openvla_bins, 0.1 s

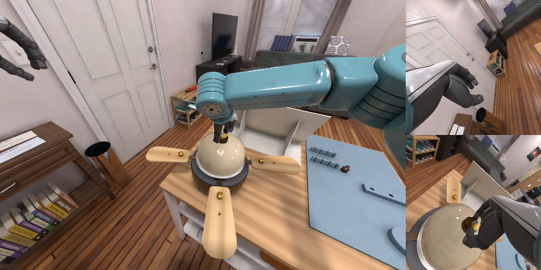R 70 10 478, -3 77 64, 64 -48 60, 15, tips 17 26 106, 17 66 108, 6 45 62. L -388 -150 307, -1 51 86, 5 86 -51, 26, tips 15 -26 124, 21 -68 125, 5 -68 125. Base. Head 0 39. Camera 543, 0 -78 -63

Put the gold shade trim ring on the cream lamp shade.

128 128 128 128 128 128 0 128 126 129 128 130 129 128 128 128 128 128 128 128 128 128 70 128 128 128 128 128 128 128 128 128 128 128 128 128 128
